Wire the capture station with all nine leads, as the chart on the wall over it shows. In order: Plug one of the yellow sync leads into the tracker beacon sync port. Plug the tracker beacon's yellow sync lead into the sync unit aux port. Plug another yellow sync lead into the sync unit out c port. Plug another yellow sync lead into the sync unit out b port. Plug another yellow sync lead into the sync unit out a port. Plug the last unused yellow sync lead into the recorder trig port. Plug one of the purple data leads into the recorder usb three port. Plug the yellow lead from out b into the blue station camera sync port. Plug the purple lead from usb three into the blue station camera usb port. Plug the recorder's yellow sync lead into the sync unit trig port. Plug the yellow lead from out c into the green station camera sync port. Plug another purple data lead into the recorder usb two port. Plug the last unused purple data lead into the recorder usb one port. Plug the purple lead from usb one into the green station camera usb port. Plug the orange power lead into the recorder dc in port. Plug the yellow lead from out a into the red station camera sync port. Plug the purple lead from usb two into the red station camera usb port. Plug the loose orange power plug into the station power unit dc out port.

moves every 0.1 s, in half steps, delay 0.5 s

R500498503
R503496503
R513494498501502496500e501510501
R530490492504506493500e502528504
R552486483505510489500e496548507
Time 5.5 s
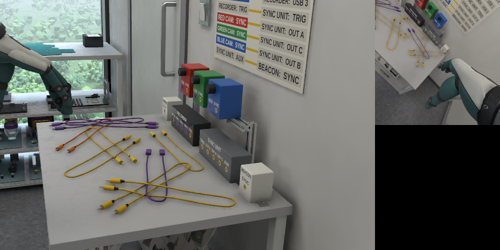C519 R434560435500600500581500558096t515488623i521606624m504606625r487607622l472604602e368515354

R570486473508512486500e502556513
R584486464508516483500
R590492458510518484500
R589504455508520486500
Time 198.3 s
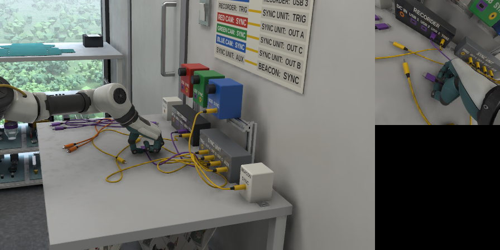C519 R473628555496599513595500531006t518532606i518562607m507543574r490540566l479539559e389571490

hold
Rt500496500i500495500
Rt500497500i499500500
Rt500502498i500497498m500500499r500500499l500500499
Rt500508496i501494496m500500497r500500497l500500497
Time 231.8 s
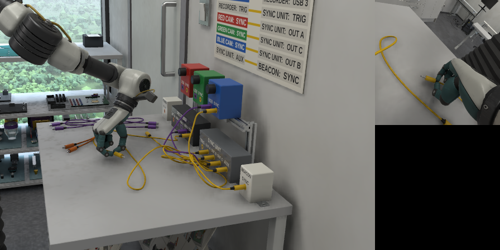C519 R451624538506600492425500434000t517535606i519551608m506545563r490543556l478542551e410539517

hold
hold
hold
hold
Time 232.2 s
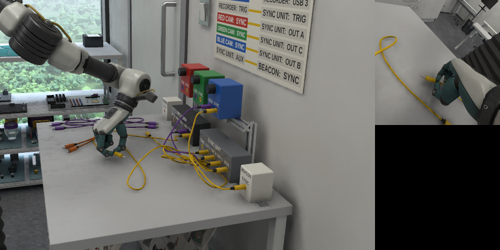C519 R451624538506600492425500434000t517535606i519551608m506545563r490543556l478542551e410539517

hold
hold
hold
hold
hold
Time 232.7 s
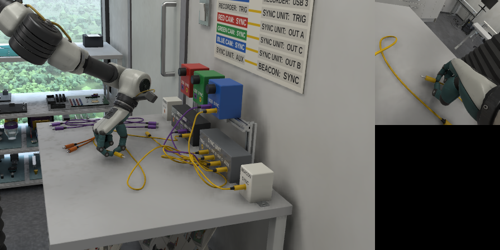C519 R451624538506600492425500434000t517535606i519551608m506545563r490543556l478542551e410539517

R492496503501488493500
R486496506504478487500
R483496509507470484500
R485496507505470486500t501506497i501494496
R485498507505470486500t501506498i501494497
R485498507505470486500
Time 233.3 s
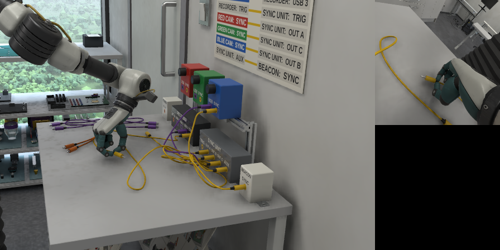C519 R451624538508599493426501433000t517535606i519551608m506545563r490543556l478542551e410539516

R483498509507470487500
R483498509507470487500
R485498507507470484500
R485498507507470484500
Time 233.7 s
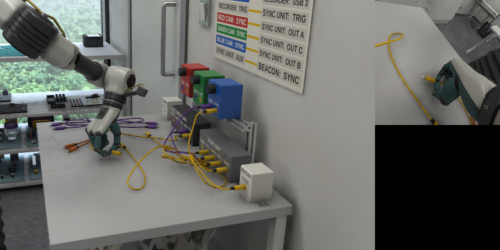C519 R448624540518598498440509421000t517535606i519551608m506545563r490543556l478542551e410535510

R485498507505470486500
R486498509505470486500
R486500509505468486500
R486500506505470486500
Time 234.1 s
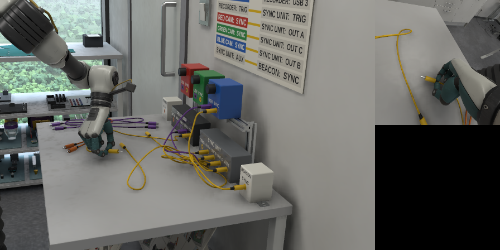C519 R446624542528596509461519410000t517535607i519551608m506545563r490543556l478542551e408530504

R490504504504480490500
R496510504
R499512504
R500510503
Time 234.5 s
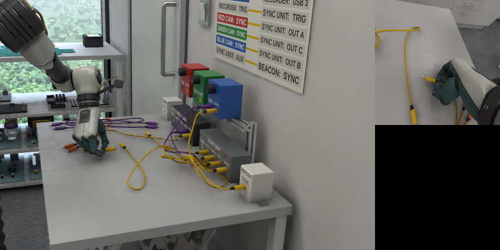C519 R443624543534592519483526405000t517535607i519551608m506545563r490543556l478542551e404530499

R499504501
hold
hold
hold
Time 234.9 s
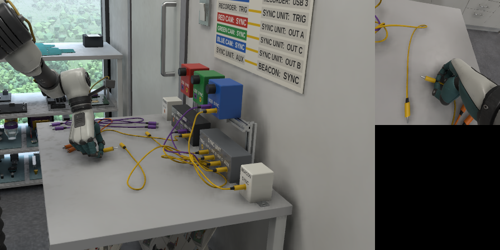C519 R442626544536590524493528404000t517535607i519551608m506545563r490543556l478542551e399533496

hold
hold
R500498503
hold
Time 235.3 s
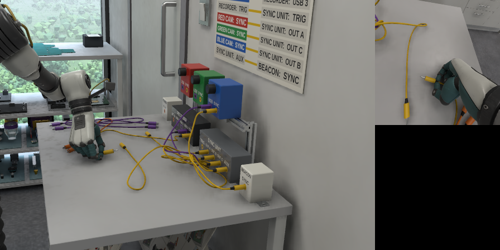C519 R442627544536590524493528404000t517535607i519551608m506545563r490543556l478542551e397536496

R500498503
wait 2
Rt501505498i501496497m500500501r500500501
Rt501502498i500502498m500499505r500499502l501498502
Rt501497500i499509499m500500506r500499505l500499504
Rt500496501i498511500m500498508r500498505l500498505
Rt500496501i498510501m500500507
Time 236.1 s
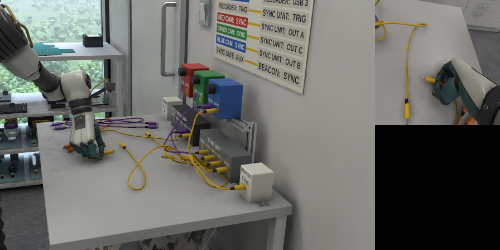C519 R442627544536590523493528404000t517535607i519551608m506545563r490543556l478542551e397536497

Rt500498500i498508501m500500505r500500502l500500502
Ri498507501r500500502l501500502
Ri498506502r500500502
Rr500500502l501500502
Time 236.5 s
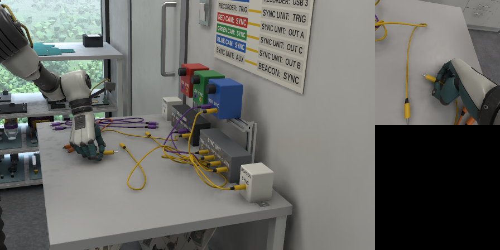C519 R442627544536590524493528404002t518533606i519557606m506544569r490542560l478540555e397536497

Rr500500502l500500502
R499498501i499504502
R499494501r500499501
R500486500i499503502r500499501
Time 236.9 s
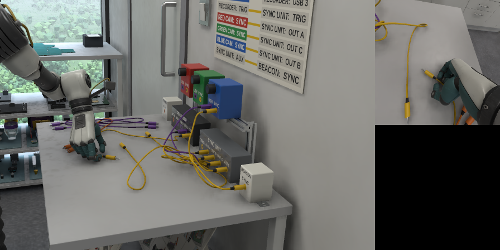C519 R442626544536590523493528404007t518531606i518563606m506544574r490541563l479539558e397536497

R500478500
R499470501i500497500
R499468504i501496499
R499474504
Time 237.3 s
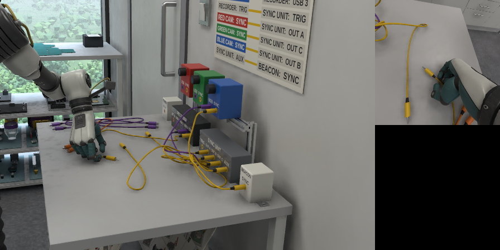C519 R442626544536590523493528404008t518531606i517565608m506544574r490541565l478539560e398535497

R497486503
hold
hold
hold
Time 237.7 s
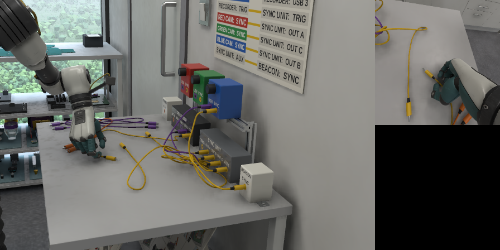C519 R443621544536590524493528404008t518531606i517564609m506544574r490540566l478539560e406524498

R500496503501510499500
R500496503504520498500
R502498504506534497500
R500498503507544496500
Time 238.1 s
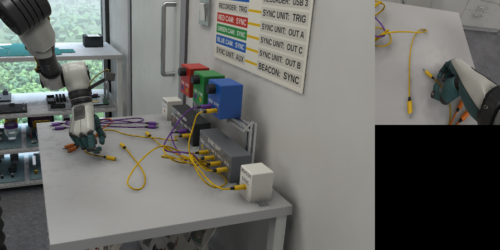C519 R442620544536590524493528404007t518531606i518563608m506544574r490540566l478539560e410520499

R499496504510558496500
R497494506511566494500
R497494509510570493500
R496494507508572491500
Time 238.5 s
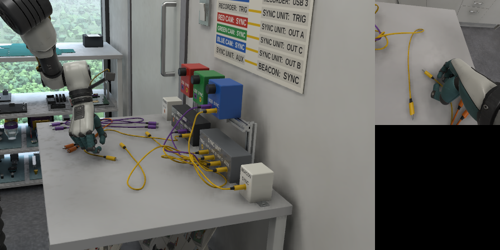C519 R443620544540589521481530407007t518531606i518563608m506544574r490540566l478539560e411520500

R496492507508572491500
R495492509507572490500
R493492510507572490500
R493494510507572487500
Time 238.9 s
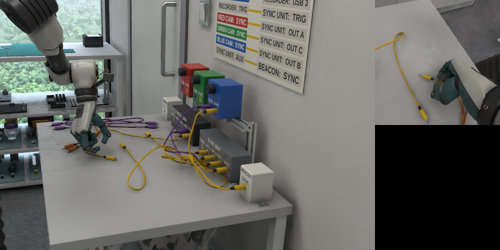C519 R443620544550586508446538425007t518531606i518563608m506544574r490540566l478539560e413520503

R497492511505572486500
R499492513505572486500
R499492513502570486500
R499492513502570486500
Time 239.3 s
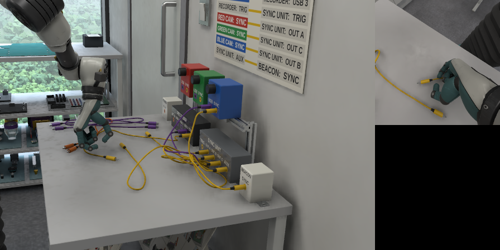C519 R442619545554583486420545461007t518531606i518563608m506544574r490540566l478539560e415519506

R499494516502572483500
R503492514502570483500
R505494515501570482500
R506492514501570482500
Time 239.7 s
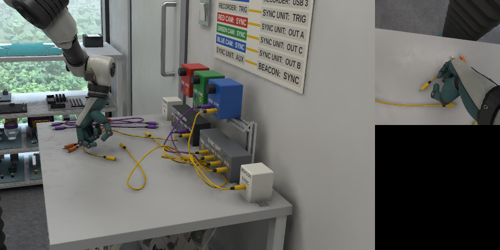C519 R442617546549579462416554504007t518531606i518563608m506544574r490540566l478539560e418517509

R506494514500572480500
R509492514500570480500
R509494514500570480500
R510494512499570477500
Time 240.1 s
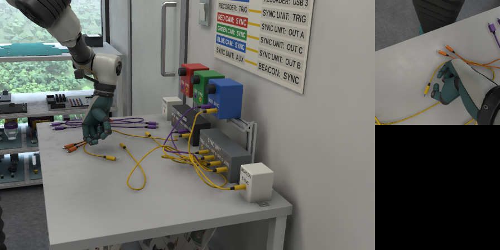C519 R442617547537575445431562538007t518531606i518563608m506544574r490540566l478539560e418517510

R512496511498570476500
R510496510498564479500
R507496507500542486500
R501496501500518494500
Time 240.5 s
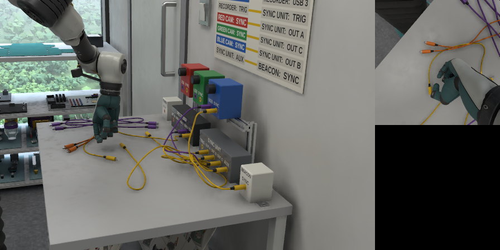C519 R443616549516571432465569564007t518531606i518563608m506544574r490540566l478539560e419516511

hold
hold
hold
hold
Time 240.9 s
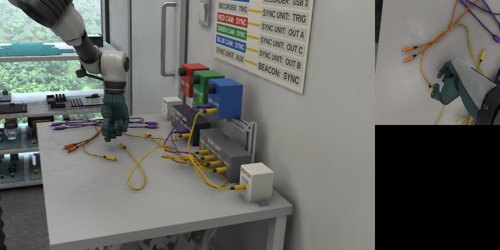C519 R445616551493570429508571570007t518531606i518563608m506544574r490540566l478539560e419516511

hold
R496494502
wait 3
R504496501498528490500
R509496503498554482500
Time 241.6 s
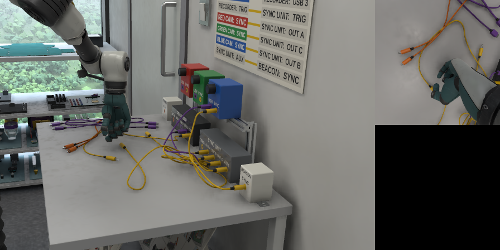C519 R445616551492570429509571569007t518531606i518563608m506544574r490540566l478539560e419516511

R511498503497568475500
R513498501497568475500
R510500498498568473500
R510500498498568473500
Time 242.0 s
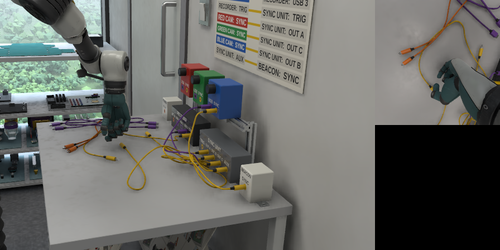C519 R444615551492570429510571569007t518531606i518563608m506544574r490540566l478539560e420515511

R507500496498568473500
R506502494499568472500
R504502490498566470500
R503502489498566470500
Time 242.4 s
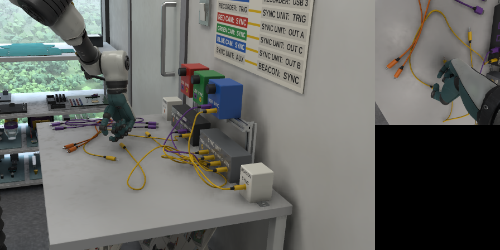C519 R446616552472572436550568554007t518531606i518563608m506544574r490540566l478539560e419516511

R501502490501566470500
R501502490502566469500
R500502489502566469500
R500500489501566467500
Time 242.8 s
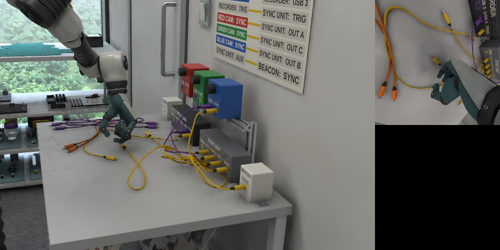C519 R448617552461577449577557527007t518531606i518563608m506544574r490540566l478539560e418517510

R498498490501566467500
R496498490503566467500
R496498490503566467500
R496498490503566467500
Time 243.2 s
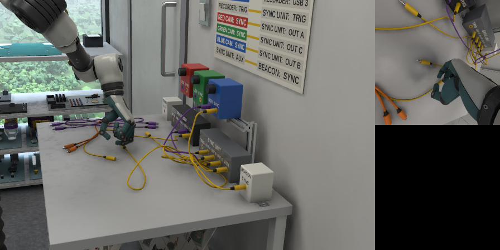C519 R448619550459586471591538483007t518531606i518563608m506544574r490540566l478539560e415521507

R494496492503564467500
R490496490503564467500
R487496493503564467500
R486496495503564467500
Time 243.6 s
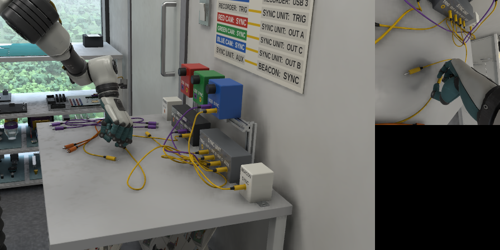C519 R449619548470595489580519444007t518531606i518563608m506544574r490540566l478539560e411527505

R487496496502556472500
R489496497501546476500
R490496499501534482500
R492498500501524487500
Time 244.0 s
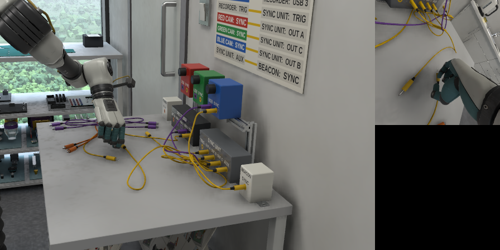C519 R448620547490599500551506414007t518531606i518563608m506544574r490540566l478539560e406534504

R496498502500514494500
hold
R499496501
hold
